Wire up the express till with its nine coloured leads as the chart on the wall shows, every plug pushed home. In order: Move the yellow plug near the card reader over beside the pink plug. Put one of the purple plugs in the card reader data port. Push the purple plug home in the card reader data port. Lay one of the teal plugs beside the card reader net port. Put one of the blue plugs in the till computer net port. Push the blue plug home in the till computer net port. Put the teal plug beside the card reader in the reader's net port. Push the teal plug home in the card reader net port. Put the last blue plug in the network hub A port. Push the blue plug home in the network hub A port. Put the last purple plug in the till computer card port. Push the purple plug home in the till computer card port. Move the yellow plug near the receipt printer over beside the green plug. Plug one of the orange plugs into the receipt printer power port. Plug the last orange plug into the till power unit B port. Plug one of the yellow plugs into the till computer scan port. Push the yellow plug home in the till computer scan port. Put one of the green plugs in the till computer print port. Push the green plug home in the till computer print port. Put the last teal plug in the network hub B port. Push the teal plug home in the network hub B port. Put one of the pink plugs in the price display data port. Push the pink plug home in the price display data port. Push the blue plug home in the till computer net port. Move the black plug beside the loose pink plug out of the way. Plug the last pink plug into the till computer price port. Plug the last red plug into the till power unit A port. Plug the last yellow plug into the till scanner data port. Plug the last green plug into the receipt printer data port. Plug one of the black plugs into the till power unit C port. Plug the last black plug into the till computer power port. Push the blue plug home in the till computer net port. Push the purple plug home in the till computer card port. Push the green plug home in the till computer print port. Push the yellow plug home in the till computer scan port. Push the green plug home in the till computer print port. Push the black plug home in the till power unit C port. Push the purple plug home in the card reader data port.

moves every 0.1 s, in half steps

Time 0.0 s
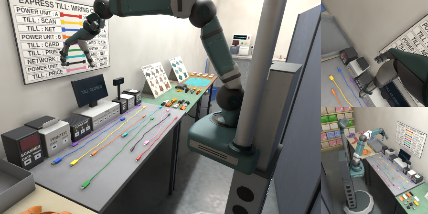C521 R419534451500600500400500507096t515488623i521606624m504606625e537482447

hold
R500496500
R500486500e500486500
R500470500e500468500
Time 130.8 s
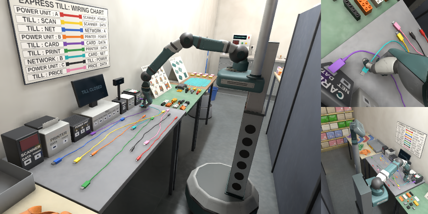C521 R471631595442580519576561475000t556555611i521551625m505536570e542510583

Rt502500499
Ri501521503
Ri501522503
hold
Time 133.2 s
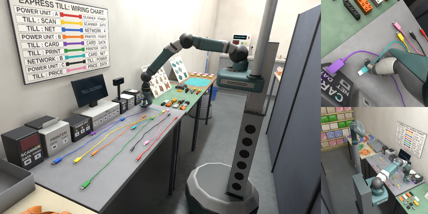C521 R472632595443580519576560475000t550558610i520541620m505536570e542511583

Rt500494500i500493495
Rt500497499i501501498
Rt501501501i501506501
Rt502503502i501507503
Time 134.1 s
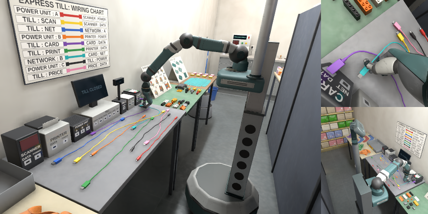C521 R472632595443580519576560475000t552557611i521545620m505536570e542511583

R501506504
hold
Rt500499501
Rt500496501
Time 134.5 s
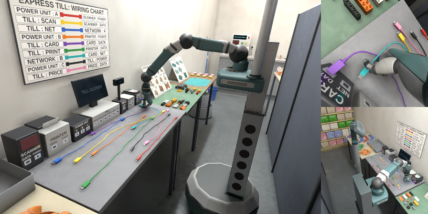C521 R472633595443580519576560475000t552556611i521545620m505536570e542512583

Rt501494502
Rt490494505
Rt490501503
Rt489505501
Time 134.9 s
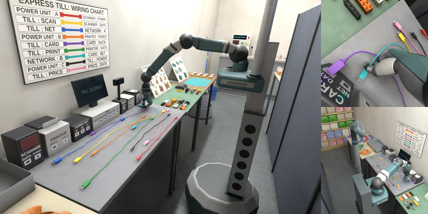C521 R472633595443580519576560475000t546550615i521545620m505536570e542512583

Rt490507499
Rt490507499
Rt490506499i500501500
Rt490506499
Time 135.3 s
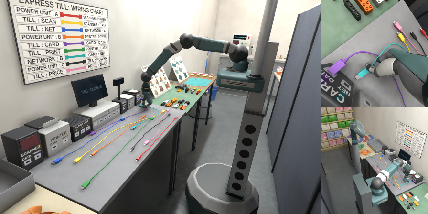C521 R472632596443580519576560475000t540554616i520546620m505536570e542511583

Rt490504500
Rt492502500i500499499
Rt493500501i500498499
Rt493499501
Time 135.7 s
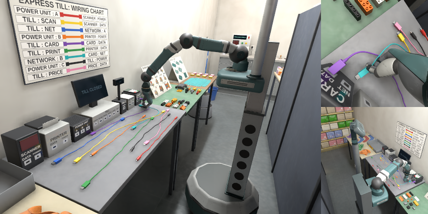C521 R472632596443580519576560475000t539554615i520545619m505536570e542511583

Rt494499501i500497499
hold
hold
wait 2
R500492500
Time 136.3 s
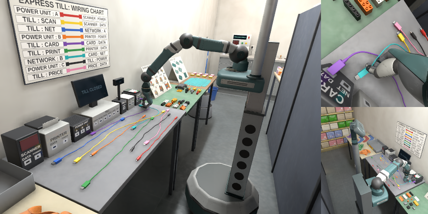C521 R472632595443580519576560475000t539552615i520544619m505536570e542511583

R500480500
R498472500t496506498i500501501
R500474500t497507497i500502501
R500484500t498508497i500503501
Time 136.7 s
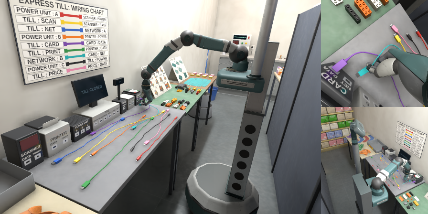C521 R472628595443580519576560475000t539555614i520545620m505536570e543507583

Rt499507497
Rt500504498i500501499
Rt499499501i500499499
hold
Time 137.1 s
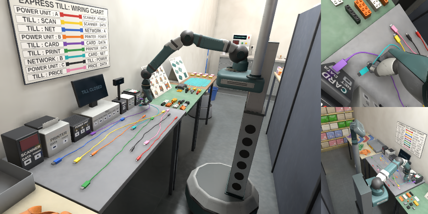C521 R472627595443580519576560475000t539559613i520547620m505536570e543507583

R502506500t496498502i500497500
R502514500t496495503i500496499
R504516499t498494502i500496499
R504516499t499494502
